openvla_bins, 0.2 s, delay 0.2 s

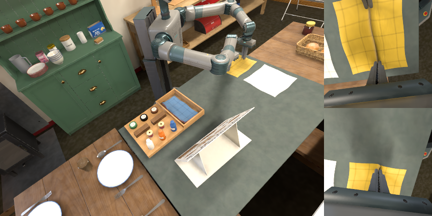R 531 -313 1427, 19 63 75, -60 -53 60, 2. L 684 -424 1482, 20 64 75, -60 -53 61, 3. Base. Camera 985, -19 -64 -75

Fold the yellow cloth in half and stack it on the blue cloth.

127 124 123 128 128 128 6 127 124 123 128 128 128 6 128 128 128
